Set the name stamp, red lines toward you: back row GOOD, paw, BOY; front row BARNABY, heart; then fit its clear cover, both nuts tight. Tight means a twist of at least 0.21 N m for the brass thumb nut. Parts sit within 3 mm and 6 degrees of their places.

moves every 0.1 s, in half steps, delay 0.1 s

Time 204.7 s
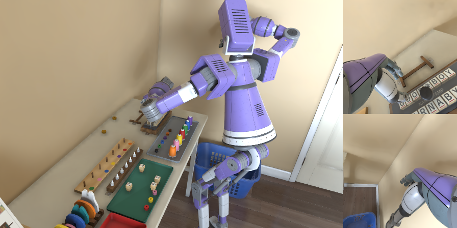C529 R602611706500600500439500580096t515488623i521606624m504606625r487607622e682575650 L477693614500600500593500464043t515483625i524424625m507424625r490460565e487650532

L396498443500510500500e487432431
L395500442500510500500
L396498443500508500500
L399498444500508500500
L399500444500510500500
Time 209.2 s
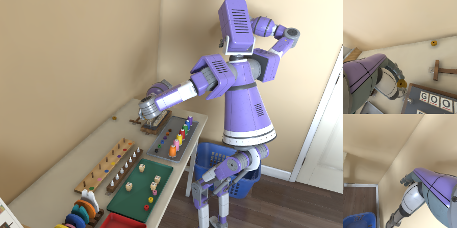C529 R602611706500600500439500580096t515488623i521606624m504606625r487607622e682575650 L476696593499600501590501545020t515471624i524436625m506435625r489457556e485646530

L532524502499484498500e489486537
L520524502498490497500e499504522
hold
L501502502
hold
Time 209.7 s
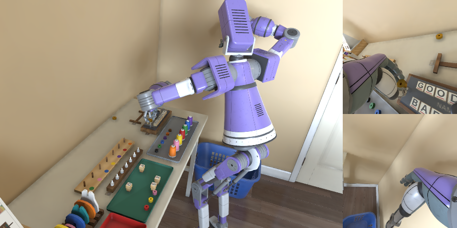C529 R602611706500600500439500580096t515488623i521606624m504606625r487607622e682575650 L482700594500600500584500554020t515471624i524436625m506435625r489457556e481641538

hold
L501502502
L501506502
L501508502
L501508502
L500508500
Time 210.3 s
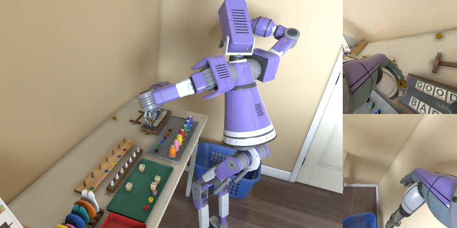C529 R602611706500600500439500580096t515488623i521606624m504606625r487607622e682575650 L482701594500600500584500554020t515471624i524436625m506435625r489457556e482641538

L500508500
L500508500
L500508500
hold
L500502500
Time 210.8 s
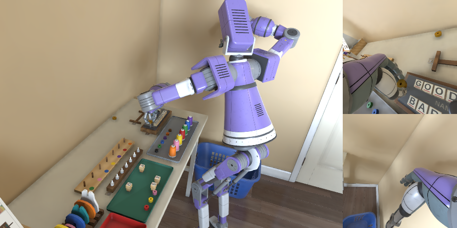C529 R602611706500600500439500580096t515488623i521606624m504606625r487607622e682575650 L482703594500600500584500554020t515471624i523436625m506436625r489457556e482642538

L500500500
hold
hold
Lt500486496
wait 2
L500500500500504500500t501484496i499508498m500509497
L500500500500508500500t501482495i499509497
L501500502500512500500m499510496
L503500501500516500500t501481494
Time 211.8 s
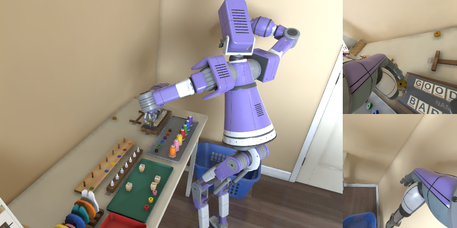C529 R602611706500600500439500580096t515488623i521606624m504606625r487607622e682575650 L482703594500600500586500551020t515471624i524436625m507436625r489457556e482642538

L503500501500526500500
L500500500500540500500
L500500500502568499500
L500500500502598499500
L500500500500612500500
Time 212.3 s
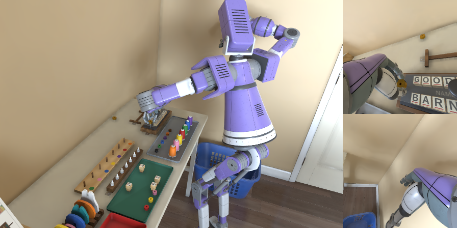C529 R602611706500600500439500580096t515488623i521606624m504606625r487607622e682575650 L482703594500600500598500521019t515471624i524436625m505436625r489457556e481638531

L500500500500616500500
L500500500500618500500
L500500500502616499500
L500500500502600499500
L500500500501584497500
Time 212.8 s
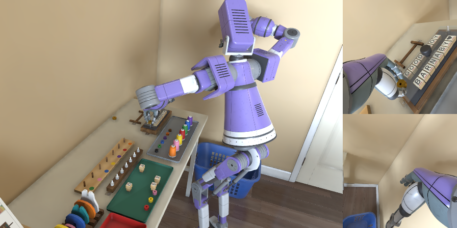C529 R602611706500600500439500580096t515488623i521606624m504606625r487607622e682575650 L482703594500600499569500428019t515471624i524437625m505436625r489457556e484623510

L500502500501574497500
L500500500502566499500
L500500500502558499500
L500500500500556500500
L501502502500552500500
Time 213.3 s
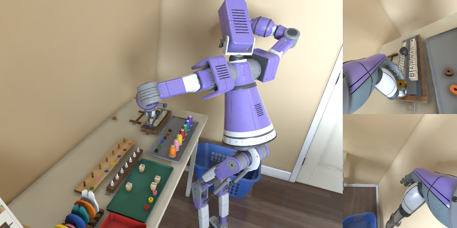C529 R602611706500600500439500580096t515488623i521606624m504606625r487607622e682575650 L482703594500600500511500401019t515471624i524437625m505436625r489457556e485617506

L500502500500554500500
L500500500500560500500e488504523
L501500502500566500500
L501500502500570500500
L501500502500586500500
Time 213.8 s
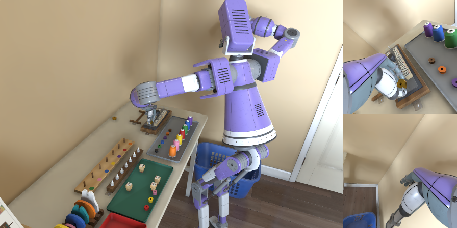C529 R602611706500600500439500580096t515488623i521606624m504606625r487607622e682575650 L482703594500600499462499408019t515471624i524437625m505436625r489457556e483619511

L501500502500606500500i498509497m501508497
L501500502500614500500
L501500502499618498500e482528595
L501500502499618498500
L501500502498618501500
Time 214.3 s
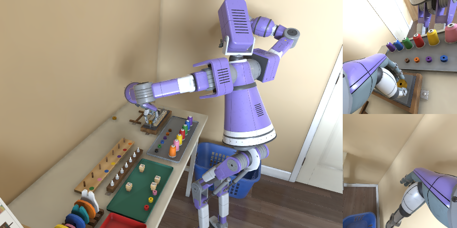C529 R602611706500600500439500580096t515488623i521606624m504606625r487607622e682575650 L482703594500600501404500473020t515471624i523437625m507436625r489457556e478626528

L503502501498618501500e497510588
L503502501498616501500
L501500502498598501500
L501500502498572501500
L501500502498540501500
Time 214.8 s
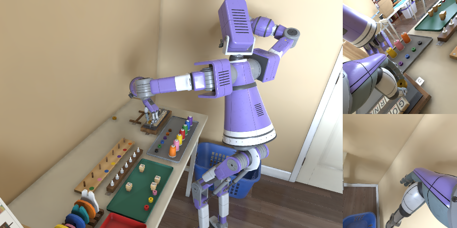C529 R602611706500600500439500580096t515488623i521606624m504606625r487607622e682575650 L482703594501600501424500565020t516471624i523436625m507436625r489457556e477628548

hold
hold
L503500501501498502500t499485496i499508498m499507498
L503502501501492502500t500494499i500503499m500503499
L500502500500480500500t500501500i500499500m500499500
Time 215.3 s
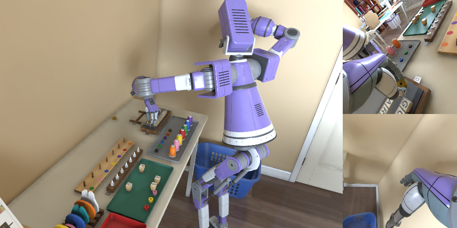C529 R602611706500600500439500580096t515488623i521606624m504606625r487607622e682575650 L482703594500600500437500577020t516471624i523436625m507436625r489457556e477629550

L500500500500464500500t500501500
L500502500500432500500t500502500i499498500m500498500e498496469
L500502500500406500500t501502500i500498500m500498500
L499500498500390500500t501504500i500496500m500496500
L499500498500388500500
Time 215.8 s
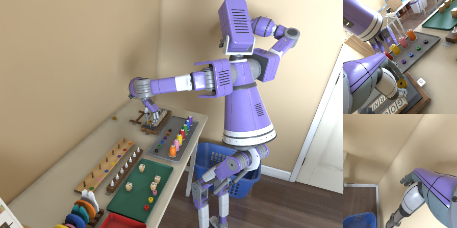C529 R602611706500600500439500580096t515488623i521606624m504606625r487607622e682575650 L483704595500600500409500541025t515474625i523433625m507434626r489457556e477628544

L499500498500388500500t500502500i500498500m500497500r500501504e506480413
L499500498500384500500r501502506
L501500497502384499500t499500500r501503507
L502500499502390499500r500501505
L500500500503402501500r500500504
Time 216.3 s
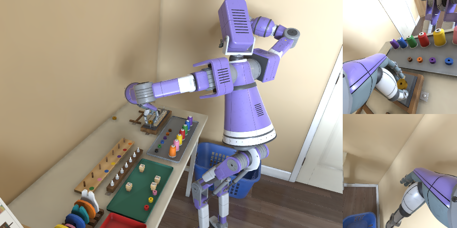C529 R602611706500600500439500580096t515488623i521606624m504606625r487607622e682575650 L482704594500600499417499444032t516477625i524430625m507430626r490460562e479624521

L499500498501410502500
L501500497500420500500
L502500499502432499500r500500501
L503498501502442499500
L503498501500448500500
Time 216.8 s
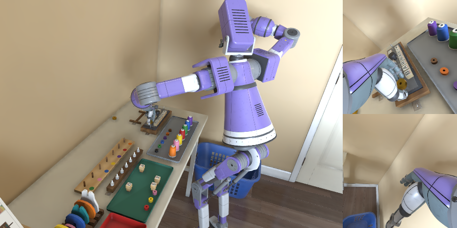C529 R602611706500600500439500580096t515488623i521606624m504606625r487607622e682575650 L482704594500600499479499402032t515477625i524430625m507430626r490460566e484618508

L503500501500448500500
L500502500500444500500
L498500501500440500500
L497498502501438502500
L498500501501432502500
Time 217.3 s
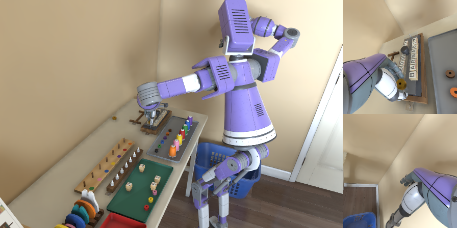C529 R602611706500600500439500580096t515488623i521606624m504606625r487607622e682575650 L483704594500600499527499404032t515477625i524430625m507430626r490460566e485618506

L499500503501414502500
L499498503501398502500
L499498503501388502500e483558569
L500500500500394500500
L500500500500414500500
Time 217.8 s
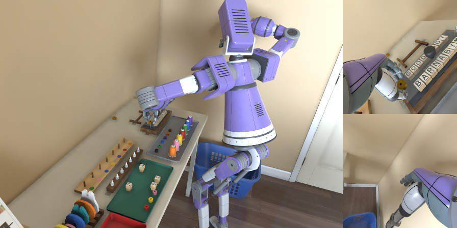C529 R602611706500600500439500580096t515488623i521606624m504606625r487607622e682575650 L482703594500600500588500452032t515477625i524430625m507430626r490460566e482627515

L502502499498438501500
L500502500498468501500
hold
hold
L500500500499504498500t500498500m500502500
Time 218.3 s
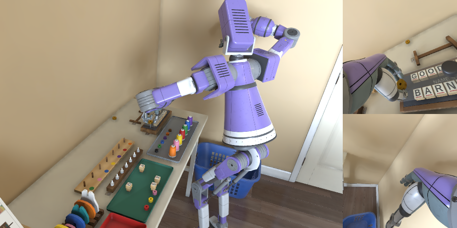C529 R602611706500600500439500580096t515488623i521606624m504606625r487607622e682575650 L482704594500600500600500497032t515477625i524430625m507430626r490460566e481635526

L500500500499508498500t500494500i500504501m500506500
L499500498500512500500
L500500500500516500500t500494500i500505500m500506500
L500500500500526500500t500500499i500507499m500506499
L500500500500540500500i500507499m500501499
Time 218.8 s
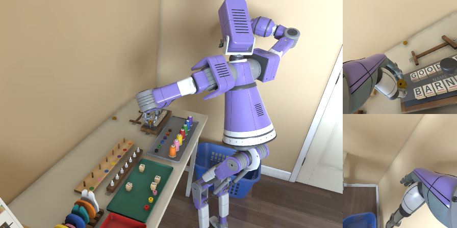C529 R602611706500600500439500580096t515488623i521606624m504606625r487607622e682575650 L482704594500600500599500489023t515473625i524434626m507435626r490460566e482634524

L500500500500570500500t500498499i500501500m500502499
L502500499500598500500t500489498i499502499m500504499r500500499
L501500497500612500500t501482496i499505498m499508497r500500497
L501500497501612497500t501479494i499509497m499510496
L499500498501594497500m499511496r500500497
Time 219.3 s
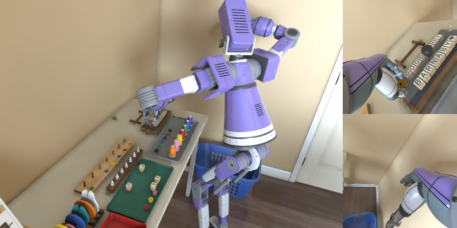C529 R602611706500600500439500580096t515488623i521606624m504606625r487607622e682575650 L482704594500600499571500430020t516472624i524436625m506436626r490460565e484623511

L500500500502572499500i498510497r500500497
L500500500502558499500t500482495
L500500500502554499500t499484495i498508497m500509496r500500497
L499500498500554500500
L497500499500554500500r500499497
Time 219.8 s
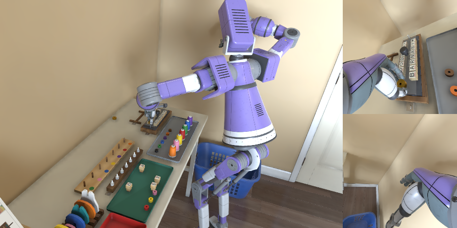C529 R602611706500600500439500580096t515488623i521606624m504606625r487607622e682575650 L483704594500600500513500401019t516471624i524437625m505436626r490459560e485618506

L498500501500554500500t500482494i499509497r500499497
L498500501500554500500i499510497m500510496
L500500500500560500500r500499498
L500500500500576500500t499482494e485514537
L500500500500590500500
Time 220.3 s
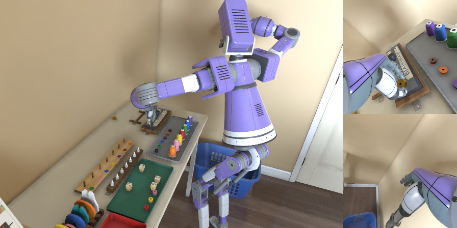C529 R602611706500600500439500580096t515488623i521606624m504606625r487607622e682575650 L482704594500600500465500406019t516471624i524437625m506437625r490458556e483620510

L501500502500604500500
L501500502500614500500
L501500502499618498500e480530596
L501500502497618499500
L501500502498620501500
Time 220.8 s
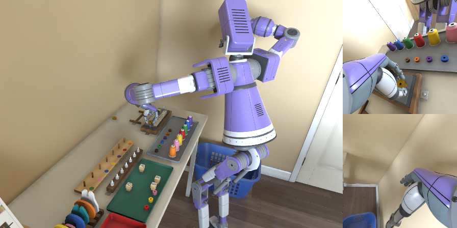C529 R602611706500600500439500580096t515488623i521606624m504606625r487607622e682575650 L482704594500600501404500471019t516472624i524437625m506437625r490458556e478626527

L503500501498618501500e497512588
L501500502498598501500
L501500502498574501500
L501500502498544501500
hold
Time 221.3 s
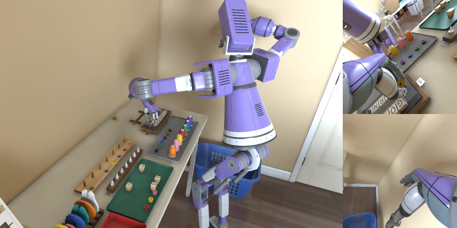C529 R602611706500600500439500580096t515488623i521606624m504606625r487607622e682575650 L482704594501600500418500557019t516471624i524437625m506437625r490458556e477629546

hold
L500500500499498503500t499484496i498508498m500508497r500499500
L502500499501492502500t499493499i499503499m500503499
L500500500500480500500t500501500i500499500m500499500r500501500
L501500502500462500500r500501500
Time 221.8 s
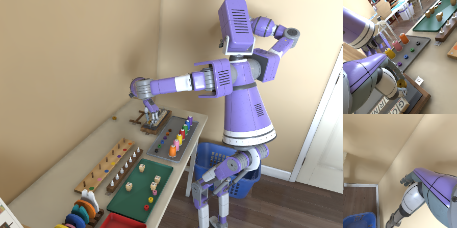C529 R602611706500600500439500580096t515488623i521606624m504606625r487607622e682575650 L482704594500600500422500562020t515472624i524437625m506436625r490457556e477630547

L501500502500430500500t501501500i500498500m500499500
L502500499500400500500t501502500i500498500m500498500e499488433
L499500498500384500500t501504500i500496500m500495500r500500501
L498500497500380500500t500504500i500496500m500495500r500501505
L499500498500380500500t499502500r500502507
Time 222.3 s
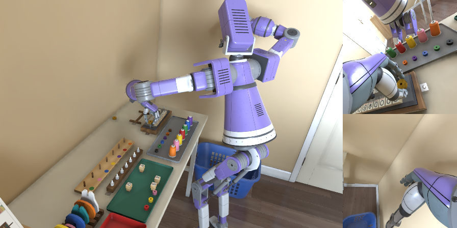C529 R602611706500600500439500580096t515488623i521606624m504606625r487607622e682575650 L482704595500600500400500499027t516475624i524433625m506433626r490458556e477628534

L500500500500382500500r500502506
L500500500503390501500r500501505
L501500497503404501500t500499500i500499500m501500500
L501500497500414500500r500500502
L502500499500430500500
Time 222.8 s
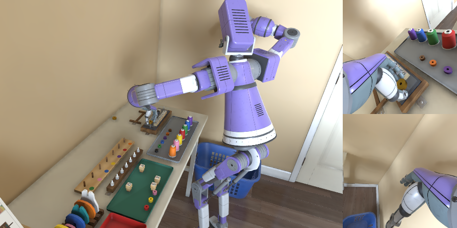C529 R602611706500600500439500580096t515488623i521606624m504606625r487607622e682575650 L482704594500600499447499415032t515477624i524430625m506430626r490460565e482621513

L503500501503442501500
L502500499503446501500r500500501
L502500499502446499500
L500500500499446498500
L499500503500446500500
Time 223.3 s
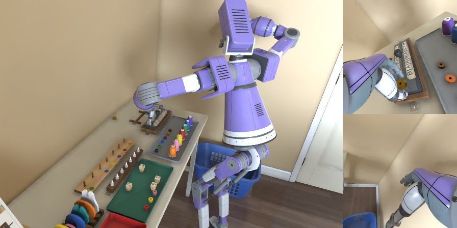C529 R602611706500600500439500580096t515488623i521606624m504606625r487607622e682575650 L483704594500600500499500400032t515477624i524429625m507430626r490460566e485618507

L498500501500444500500
L498500501501444502500
L498498501501430502500
L498500501500406500500
L499498503500388500500
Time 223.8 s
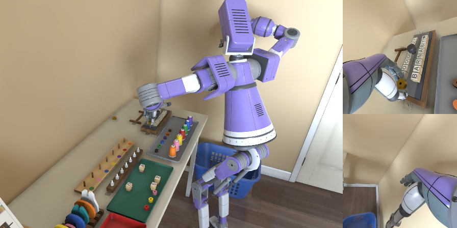C529 R602611706500600500439500580096t515488623i521606624m504606625r487607622e682575650 L483704594500600499549499413032t515477624i524429625m507430626r490460566e485620507

L499500503501380502500
L500500500499394503500
L502500499498416501500
L502500499497446499500
hold
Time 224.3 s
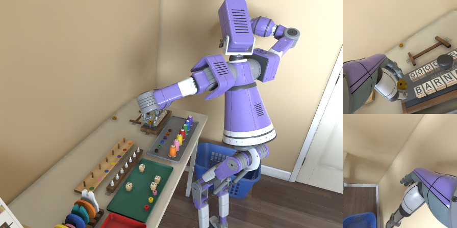C529 R602611706500600500439500580096t515488623i521606624m504606625r487607622e682575650 L482704594500600501599500486032t515477624i524429625m507430626r490460566e483636521

hold
L500502500500500500500
hold
hold
L500500500500504500500t500495500i500505500m500506500
